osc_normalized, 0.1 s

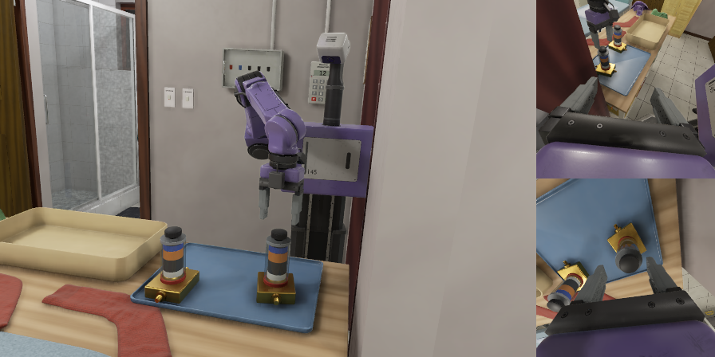R 593 -159 208, 1 0 -100, 32 95 0, 70. L 391 130 339, 26 -83 -49, -97 -24 -9, 94. Base. Camera 1495 -147 521, -97 -5 -24, -6 100 5

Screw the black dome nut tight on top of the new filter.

[-0.075, -0.015, 0.047, 0.000, -0.001, 0.076, -0.49, 0.000, 0.000, 0.000, 0.000, 0.000, 0.000, -1.00, 0.000, 0.000, 0.000]
